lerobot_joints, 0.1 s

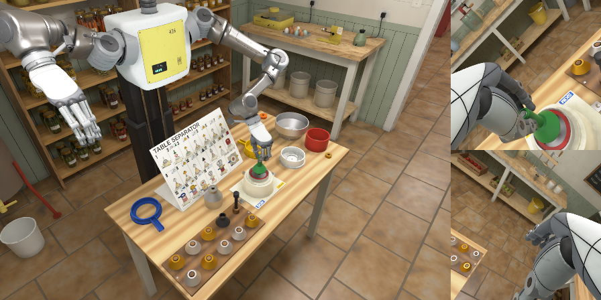R joints 44 129 -38 127 107 -47 28, 470 -507 579, 0 0 -100, 100 0 0, 104, tips 9 -10 133, 25 112 135, 7 113 135, -11 113 131. L joints 51 43 -83 117 16 -74 85, 574 86 174, 2 4 -100, -98 17 -2, 12, tips 16 -36 134, 25 -63 135, 7 -65 135, -11 -46 60. Torso joints 869. Base. Camera 1123 -688 971, -54 56 -63, 72 69 -1
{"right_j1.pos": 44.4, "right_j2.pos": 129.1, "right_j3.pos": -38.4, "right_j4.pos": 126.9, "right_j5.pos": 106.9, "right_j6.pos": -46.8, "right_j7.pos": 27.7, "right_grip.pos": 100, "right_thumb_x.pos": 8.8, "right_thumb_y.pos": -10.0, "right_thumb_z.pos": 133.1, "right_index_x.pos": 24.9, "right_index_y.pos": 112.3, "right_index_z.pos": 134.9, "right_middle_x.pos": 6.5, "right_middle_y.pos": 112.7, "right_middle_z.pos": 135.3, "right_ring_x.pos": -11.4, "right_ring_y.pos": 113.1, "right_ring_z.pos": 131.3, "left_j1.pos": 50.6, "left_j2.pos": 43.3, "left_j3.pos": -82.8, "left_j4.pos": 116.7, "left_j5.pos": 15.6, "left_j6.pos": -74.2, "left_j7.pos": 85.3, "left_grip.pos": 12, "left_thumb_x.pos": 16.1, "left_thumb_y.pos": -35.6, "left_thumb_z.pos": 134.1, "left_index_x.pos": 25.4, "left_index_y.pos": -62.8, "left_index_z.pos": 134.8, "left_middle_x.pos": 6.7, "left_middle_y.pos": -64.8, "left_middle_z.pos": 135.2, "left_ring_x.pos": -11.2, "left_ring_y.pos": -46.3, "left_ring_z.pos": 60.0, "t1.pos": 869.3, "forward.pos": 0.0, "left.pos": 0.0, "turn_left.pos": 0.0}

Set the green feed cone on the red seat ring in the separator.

{"right_j1.pos": 44.4, "right_j2.pos": 129.2, "right_j3.pos": -38.6, "right_j4.pos": 126.9, "right_j5.pos": 106.9, "right_j6.pos": -46.6, "right_j7.pos": 27.7, "right_grip.pos": 100, "right_thumb_x.pos": 8.8, "right_thumb_y.pos": -9.9, "right_thumb_z.pos": 133.1, "right_index_x.pos": 24.9, "right_index_y.pos": 112.2, "right_index_z.pos": 134.9, "right_middle_x.pos": 6.5, "right_middle_y.pos": 112.7, "right_middle_z.pos": 135.4, "right_ring_x.pos": -11.4, "right_ring_y.pos": 113.0, "right_ring_z.pos": 131.4, "left_j1.pos": 49.0, "left_j2.pos": 42.4, "left_j3.pos": -83.7, "left_j4.pos": 114.3, "left_j5.pos": 13.3, "left_j6.pos": -72.3, "left_j7.pos": 85.7, "left_grip.pos": 0, "left_thumb_x.pos": 15.2, "left_thumb_y.pos": -47.8, "left_thumb_z.pos": 130.8, "left_index_x.pos": 24.3, "left_index_y.pos": -57.3, "left_index_z.pos": 133.8, "left_middle_x.pos": 6.2, "left_middle_y.pos": -58.4, "left_middle_z.pos": 132.9, "left_ring_x.pos": -11.2, "left_ring_y.pos": -45.8, "left_ring_z.pos": 60.8, "t1.pos": 870.1, "forward.pos": 0.0, "left.pos": -0.1, "turn_left.pos": 0.0}
